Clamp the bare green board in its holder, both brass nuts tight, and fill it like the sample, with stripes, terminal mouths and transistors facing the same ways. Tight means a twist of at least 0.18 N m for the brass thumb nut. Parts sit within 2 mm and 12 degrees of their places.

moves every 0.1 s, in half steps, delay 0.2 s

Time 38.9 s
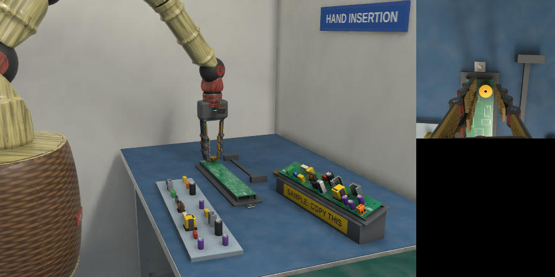C514 R504605599500600500589500546033e446463548

R497496499502394499481
R497496499502434499500
R499496498500476500500
hold
hold
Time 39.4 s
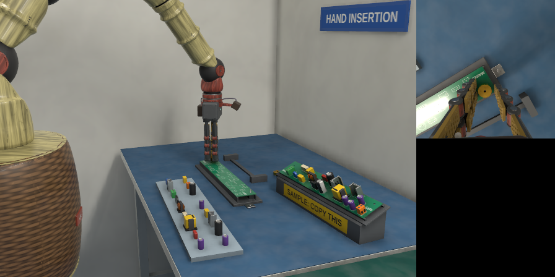C514 R504605599500600500516500599033e446463548

Re509500509
hold
hold
hold
hold
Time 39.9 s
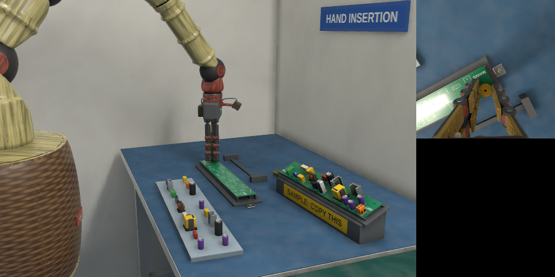C514 R505605599500600500514500599023e447463549

R496496500500546500500
R496496500500592500500
R496496500500610500500
R496496500500612500500
R496496500500612500500
R496494500500612500500
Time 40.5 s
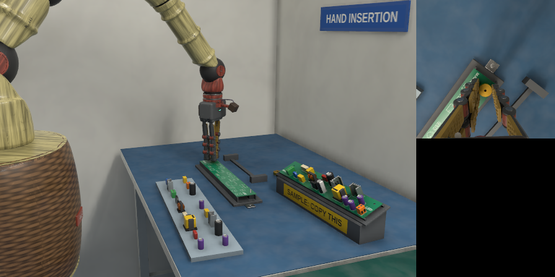C514 R505605599500600500562500578023e447463549

R496494500499612498500
R496494500499612498500
R496494500502612499500
R496494500502612499500
R496494502500612500500
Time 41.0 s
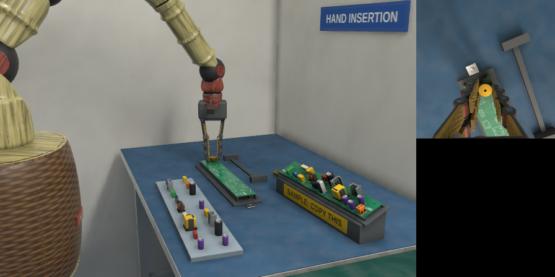C514 R505605599500600499599499486023e447463549

R496494502500610500500
R496494502502610499500
R496494502501612497500
R496494502499612498500
R496494502500612500500
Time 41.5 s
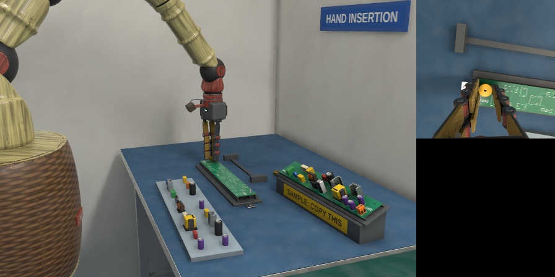C514 R505605598500600500540500408023e447463549

R498494501502612499500
R500496500501612497500
R499496498501614497500
R497496499499612498500
R497496499500612500500
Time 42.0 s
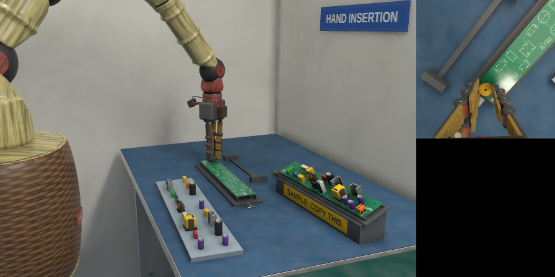C514 R504605599500600500442500419023e447463549

R497496499502608499500
R497496499502582499500
R497496499500554500500
R497496497498532501500
R496496495500520500500
